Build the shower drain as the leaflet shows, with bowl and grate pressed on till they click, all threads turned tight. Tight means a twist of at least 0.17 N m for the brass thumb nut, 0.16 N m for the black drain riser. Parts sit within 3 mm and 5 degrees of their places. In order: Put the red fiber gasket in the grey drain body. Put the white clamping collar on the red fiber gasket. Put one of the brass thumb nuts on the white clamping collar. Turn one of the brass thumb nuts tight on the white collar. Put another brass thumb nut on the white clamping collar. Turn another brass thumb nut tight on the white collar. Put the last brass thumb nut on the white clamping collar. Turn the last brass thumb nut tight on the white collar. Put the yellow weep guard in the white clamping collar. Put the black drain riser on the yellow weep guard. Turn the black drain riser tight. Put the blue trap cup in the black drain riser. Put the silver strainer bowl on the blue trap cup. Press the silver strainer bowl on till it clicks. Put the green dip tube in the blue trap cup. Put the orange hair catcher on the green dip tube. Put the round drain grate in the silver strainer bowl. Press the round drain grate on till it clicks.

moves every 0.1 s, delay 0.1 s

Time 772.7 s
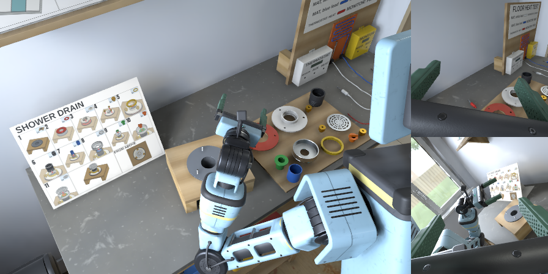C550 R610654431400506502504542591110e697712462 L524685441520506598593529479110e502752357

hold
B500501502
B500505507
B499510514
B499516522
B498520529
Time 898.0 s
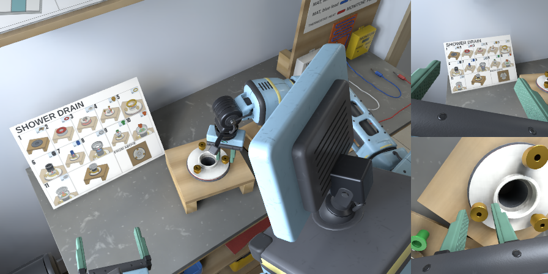C550 R511741433500600499400500502035e585686455 L445685341464506593590529533110e470752259

R500500499500445500500
R500500500500445500500
R500500500500445499500e499503500
R500501500500446499500
R500500500500451500500
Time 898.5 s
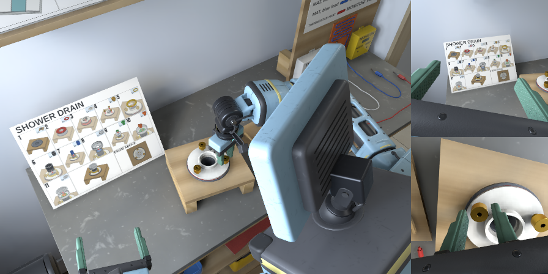C550 R511742433500600499448499415035e585689455 L445685341464506593590529533110e470752259

R500500500500460500500
R500500500500473500500
R500500500500488500500
R500500500
hold
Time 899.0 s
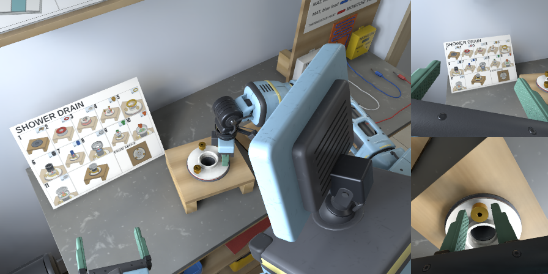C550 R511742434499600499497499400035e585690455 L445685341464506593590529533110e470752259

hold
R500500499
R500499499500500500465
hold
hold
hold
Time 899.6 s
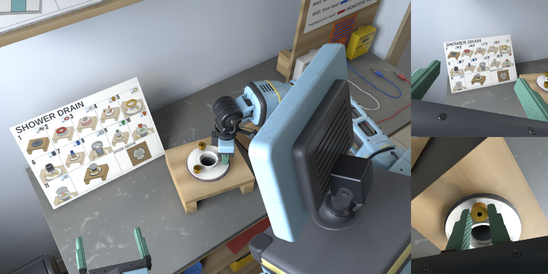C550 R511741433499600499497499400024e585690455 L445685341464506593590529533110e470752259

R500500499499503500500
R500500500499515500500
R500500500500529500500e499495499
R500500500500542500500
R500500500500550500500
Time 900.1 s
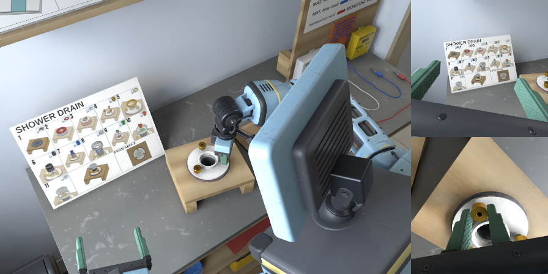C550 R511741433500600499458499409024e585689455 L445685341464506593590529533110e470752259

R500500499500554500500e500493499
R500500499500555500500
R500500499500555500500
R500500500500554500500
R500500500500554500500
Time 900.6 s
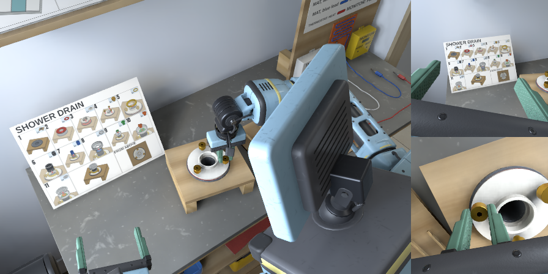C550 R511741433500600498401500489024e585686455 L445685341464506593590529533110e470752259

R500500500500555500500e500491498
R500500500500555500500
R500500500501555500500
R500500500501555500500
R500500500500555500500
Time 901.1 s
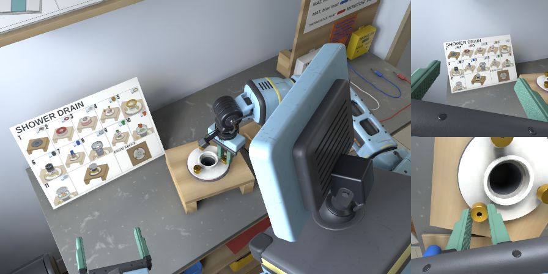C550 R511741433500600499432501574024e585683454 L445685341464506593590529533110e471752259

R500500500500555501500e499493498
R499500500500555500500
R499500500500555500500
R500500500501555500500e500490497
R500500501501555500500
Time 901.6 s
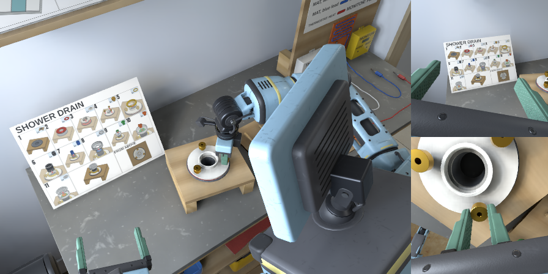C550 R511742433500600498540502592024e585679453 L445685341464506593590529533110e470752259

R500500501501555500500
R500500501501554500500e499489496
R500500501501554500500
R500500501501555500500
R500500501500555500500
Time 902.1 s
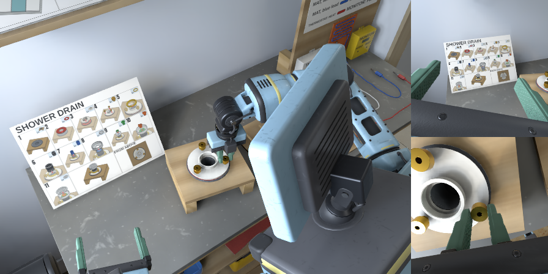C550 R511742433499600499599501513024e585674451 L445685341464506593590529533110e470752259

R500500501500555500500
R500500502500553500500e497488494
R500500502501545500500
R500500502501534500500
R500500501500519500500
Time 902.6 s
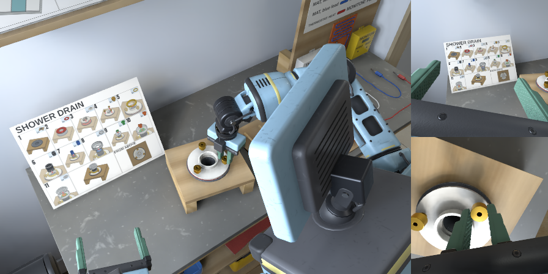C550 R511742433499600499573500432024e585669449 L445685341464506593590529533110e470752259

hold
hold
hold
R501500501500500500511
hold
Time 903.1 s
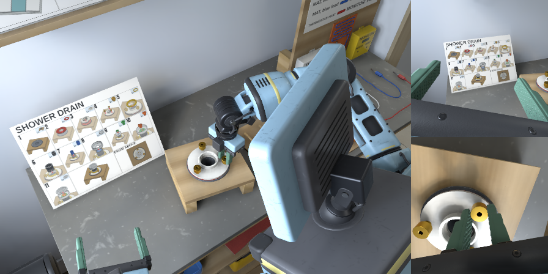C550 R511742433499600498569499427031e585669449 L445685341464506593590529533110e470752259

hold
hold
R499500500501492499500
R499500500500478499500
R500500500500464500500
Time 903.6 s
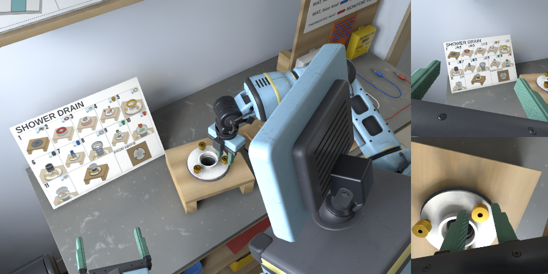C550 R511742433500600499579499439035e584670449 L445685341464506593590529533110e470752259

R501500500500453500500
R500501499500447500500
R499500500500446500500
R500500500500445500500e501507503
R500500500500445500500
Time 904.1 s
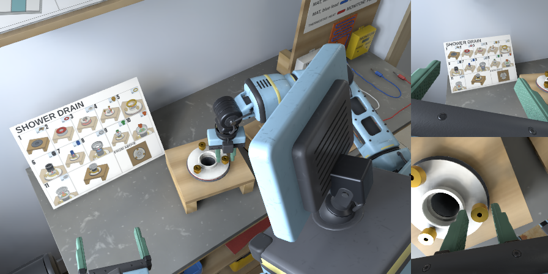C550 R511742433499600499595501531035e585675452 L445685341464506593590529533110e470752259

R500501499500445500500
R500500500499445500500
R500500500500445500500
R500500500500446500500e499504501
R500500500500446500500
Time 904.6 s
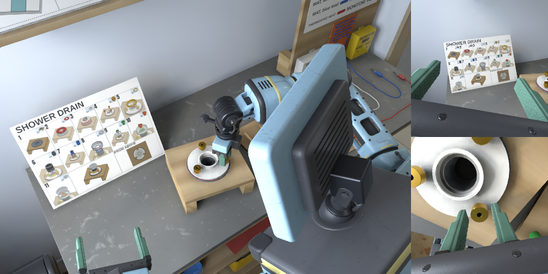C550 R511742433499600499521502598035e585680453 L445685341464506593590529533110e470752259

R500500500500445500500
R500501500500445500500
R500500500500445500500
R500500500500445500500
R500500499500445500500
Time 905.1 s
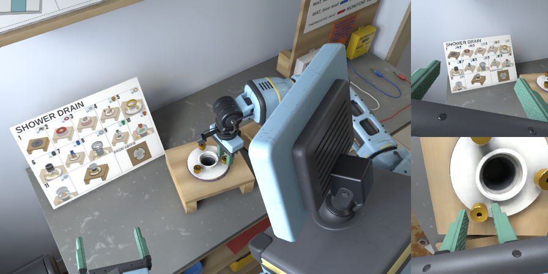C550 R511742433499600499434501575035e585683454 L445685341464506593590529533110e471752259

R500500500500445500500e499503500
R500500500500446500500
R500500500500446500500
R500500499500445499500
R500500500500445499500
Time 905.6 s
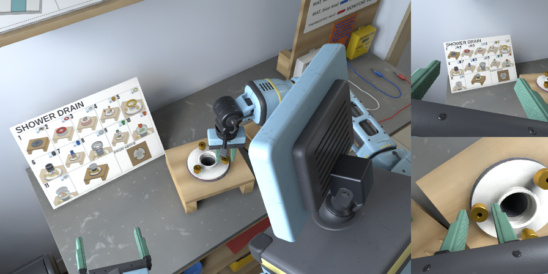C550 R511742433499600498402499481035e585686455 L445685341464506593590529533110e470752259

R499500500500445500500e499502500
R500501500500445500500
R500500500500445500500
R500500500500451500500
R500500500500460500500
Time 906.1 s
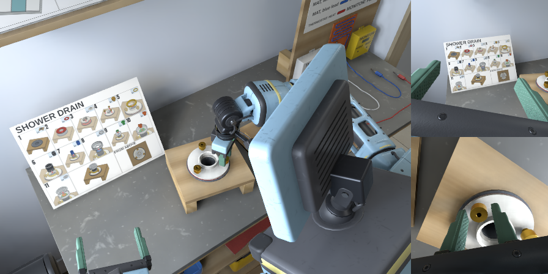C550 R511742433499600499474499404035e585689455 L445685341464506593590529533110e470752259

R500500500500474500500
R500500500500489500500
R500500500500497500500
hold
hold
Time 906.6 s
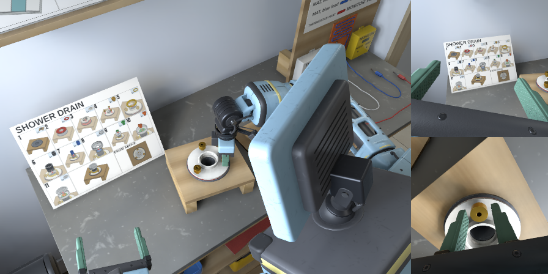C550 R511742433499600499498499400035e585690455 L445685341464506593590529533110e470752259

R500500500500501500465
hold
hold
hold
R500500499500507500500
R500500499500521500500
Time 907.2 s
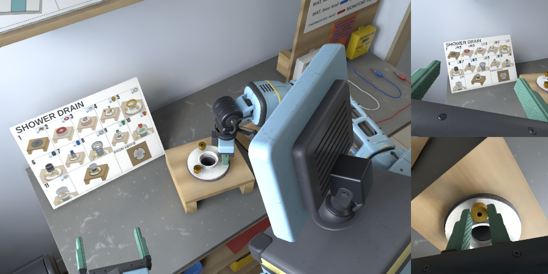C550 R511742433499600499496499400024e585690455 L445685341464506593590529533110e470752259

R500500499500536500500e500493499
R500500499500547500500
R500500499500553500500
R500500499500555500500
R500500499500555500500
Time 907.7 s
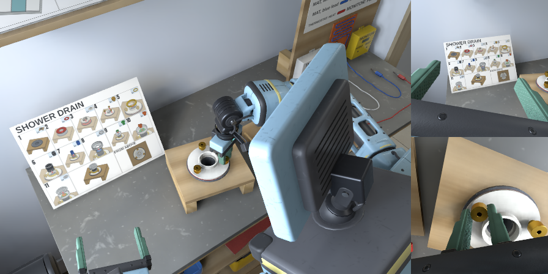C550 R511742433499600499433499426024e585688455 L445685341464506593590529533110e471752259

R500500499500554500500e500493499
R500500499500554500500
R500500499500555500500
R500500499500555500500
R500500499500555500500e500492498
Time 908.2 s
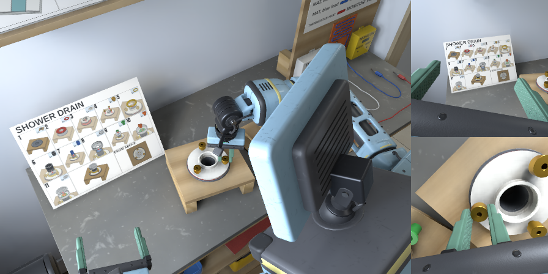C550 R511742433500600499405500530024e585685455 L445685341464506593590529533110e470752259

R500500500500555500500
R499500500500555500500
R499500500500555500500
R499500500500555501500e501491498
R499500500500555501500
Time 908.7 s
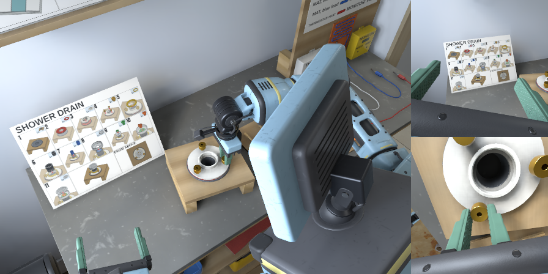C550 R511742433500600498468501595024e585683454 L445685341464506593590529533110e470752259

R500500500501555500500
R500500500501555500500
R500500501500555500500e499491497
R500500501500554500500
R500500501500555500500
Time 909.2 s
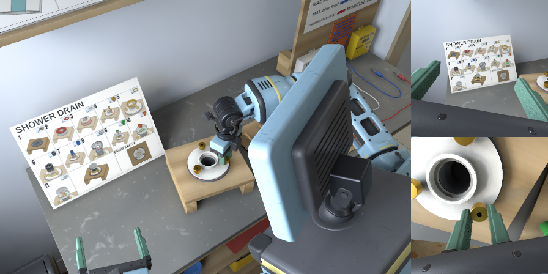C550 R511742433499600498573502568024e585677452 L445685341464506593590529533110e470752259

R500500501500555500500
R500500501501555500500e499490496
R500500501501555500500
R500500501500555500500e499488495
R500500501500550500500
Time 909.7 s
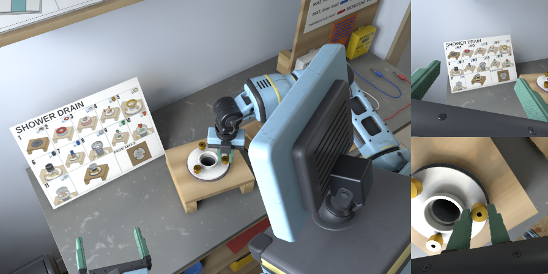C550 R511742433499600499598500482024e585673451 L445685341464506593590529533110e470752259

R500500501500540500500
R500500502500526500500
R501500501500511500500
R501500501501503500500
hold
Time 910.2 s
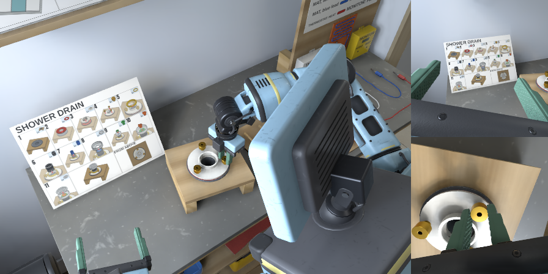C550 R511742433499600498569499428024e585670449 L444685341464506593590529533110e470752259

hold
R500500501500499500511
hold
hold
R500500500
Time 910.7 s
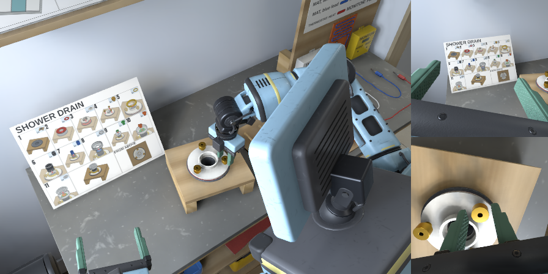C550 R511742433499600498569499427035e585670449 L445685341464506593590529533110e470752259

R500500500500492500500
R500500500500478500500
R500500500500464500500
R500500500500453500500
R500500500500447500500
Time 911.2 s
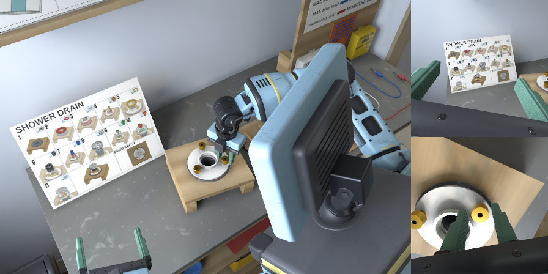C550 R511742433499600498592500460035e585673451 L445685341464506593590529533110e470752259

R500501500500446500500e500508503
R500500500500445500500
R500500500501445500500
R500500500500445500500
R500500499500445500500
